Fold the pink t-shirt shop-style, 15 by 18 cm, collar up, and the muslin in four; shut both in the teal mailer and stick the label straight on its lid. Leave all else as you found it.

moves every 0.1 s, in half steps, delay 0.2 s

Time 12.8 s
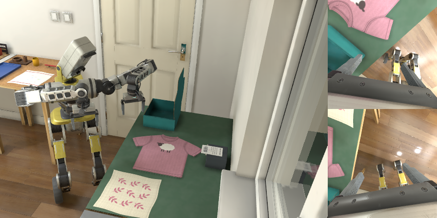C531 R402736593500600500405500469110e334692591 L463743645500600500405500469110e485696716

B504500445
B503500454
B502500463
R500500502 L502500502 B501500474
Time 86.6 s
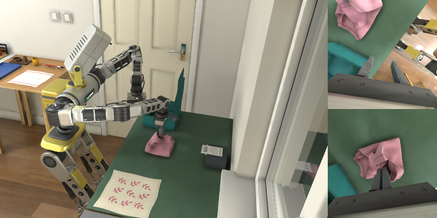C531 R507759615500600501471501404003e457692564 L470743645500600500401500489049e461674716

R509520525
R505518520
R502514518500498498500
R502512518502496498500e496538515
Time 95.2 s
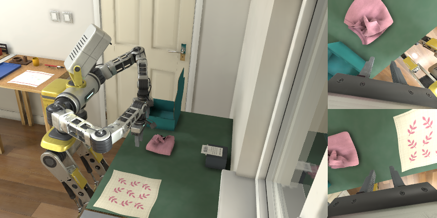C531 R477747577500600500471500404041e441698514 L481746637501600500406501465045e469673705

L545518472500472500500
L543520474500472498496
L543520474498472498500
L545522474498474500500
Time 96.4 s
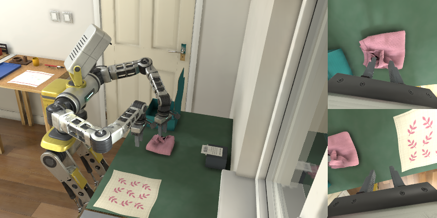C531 R477747577500600500471500404041e441698514 L510762620500600501444500417034e481682681

L502548500e505522489
L500534500e503514492
L500516500e501506496
L500506500
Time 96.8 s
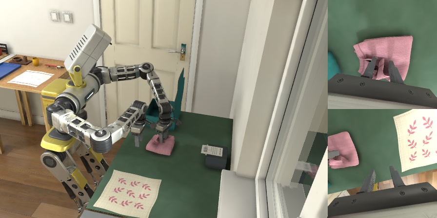C531 R477747577500600500471500404041e441698514 L511773619500600501448501415034e482688678

L500500500500500500497
L500500500
hold
hold
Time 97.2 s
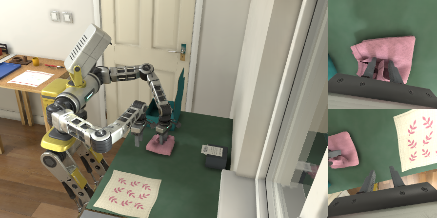C531 R477747577500600500471501404041e441698514 L511775619501600501448501415031e482689677

L500500500500500500490
hold
hold
hold
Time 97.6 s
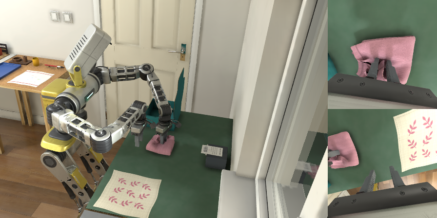C531 R477747577500600500471501404041e441698514 L511775619501600501448501415021e482689677

L500500500500500500490
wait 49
L500500500500500500494
L500500500500500500494
hold
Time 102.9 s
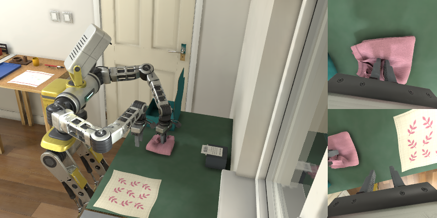C531 R477747577500600500471501404041e441698514 L511775619501600501448501415011e482689677

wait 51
L498496500500496500500
L498490502498490500500
L497482504498482500500
L495478507500476500500
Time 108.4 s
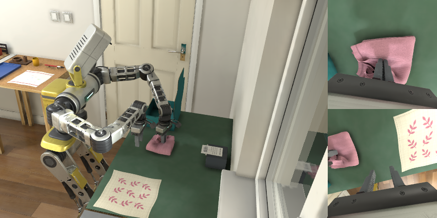C531 R477747577500600500471501404041e441698514 L511775619500600501448501414003e482688677

L493478507500472500500
L491480509500468502500
L491484511500466502500
L489490511500468500500e495484511
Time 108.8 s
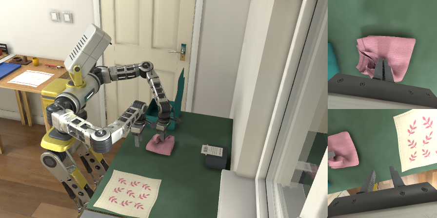C531 R477747577500600500471501404041e441698514 L510771620500600500463500407003e482686680

L488494514500468500500e495484511
L488494514500466500500e494486515
L488498516500466500500e494492517
L488498516500468500500e494492517
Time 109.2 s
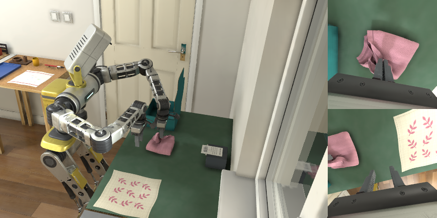C531 R477747577500600500471501404041e441698514 L508768623500600500487500401003e481683683

L486498516500468502500e494492517
L486498516500466502500e494490515
L486498516500466500500e494492515
L486498516500468500500e493500523
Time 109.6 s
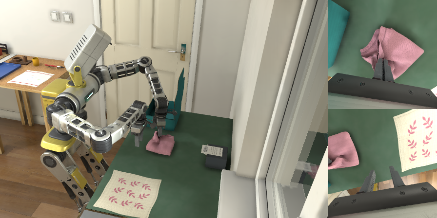C531 R477747577500600500471501404041e441698514 L505768626500600500512500401003e480681686

L486500518500468500500e494512529
L486502518500466500500
L486506518500466500500
L486508518500468500500
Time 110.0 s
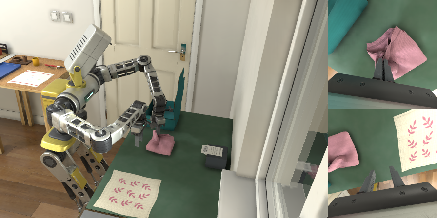C531 R477747577500600501471501404041e441698514 L502767630500600500536500407003e478681691

L486512518500468500500
L488514518500468500500e494512519
L488514516500470500500e495522521
L490514515500474500500e494516519
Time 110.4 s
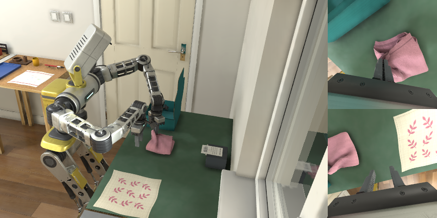C531 R477747577500600500471501404041e441698514 L499769634500600500558500419003e477682695

L491512511500480500500e497512510
L495508507500486500500e499502504
L497504504e499502504
hold
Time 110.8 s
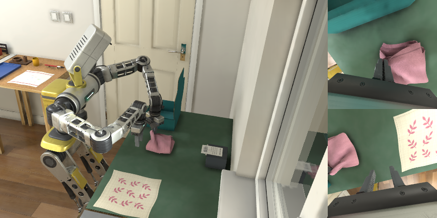C531 R477747577500600500471501404041e441698514 L497772637500600500573500431003e476685698

hold
hold
L502502500500498500500
L504506499500496500500
